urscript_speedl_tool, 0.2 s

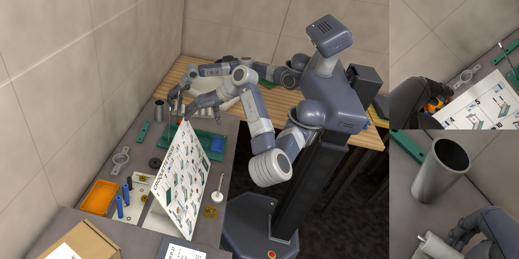R -17 900 1310, 17 98 -1, -98 18 1, 19, tips 15 29 124, 24 63 126, 6 64 125, -10 40 59, -21 40 54. L 96 602 806, 0 100 0, 97 0 -23, 96, tips 15 12 123, 21 -106 124, 4 -106 125, -13 -107 122, -28 -104 102. Base. Camera 1744, 7 63 77, 99 -10 0

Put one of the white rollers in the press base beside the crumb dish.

speedl(in_tool([-0.001, -0.003, -0.017, 0.00, 0.00, 0.00]), a=5) # right
rq_move(244) # right
set_thumb([0.000, 0.000, 0.000]) # right
set_index([0.000, 0.000, 0.000]) # right
set_middle([0.000, 0.000, 0.000]) # right
set_ring([0.000, 0.000, 0.000]) # right
set_little([0.000, 0.000, 0.000]) # right
speedl(in_tool([0.000, 0.000, 0.000, 0.00, 0.00, 0.00]), a=5) # left
rq_move(0) # left
set_thumb([0.000, 0.000, 0.000]) # left
set_index([0.000, 0.000, 0.000]) # left
set_middle([0.000, 0.000, 0.000]) # left
set_ring([0.000, 0.000, 0.000]) # left
set_little([0.000, 0.000, 0.000]) # left
set_base([0.000, 0.000, 0.00])
